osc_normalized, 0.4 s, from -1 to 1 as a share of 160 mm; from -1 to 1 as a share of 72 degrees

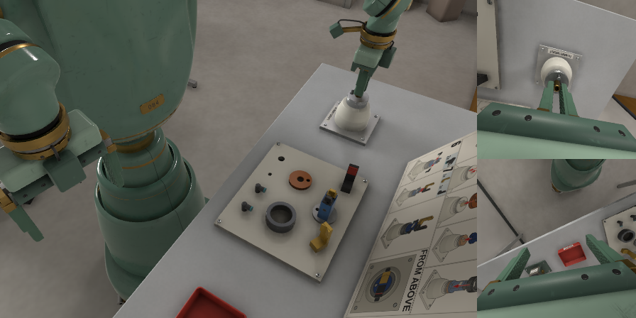R 348 -250 226, 0 0 -100, 0 100 0, 110. L 415 398 103, 0 1 -100, -23 97 1, 13. Base. Camera 703 -303 635, -47 48 -74, 71 70 0

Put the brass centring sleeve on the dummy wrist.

[0.000, 0.000, 0.000, 0.000, 0.000, 0.000, -1.00, 0.000, 0.001, -0.054, 0.000, 0.000, 0.000, 1.00, 0.000, 0.000, 0.000]
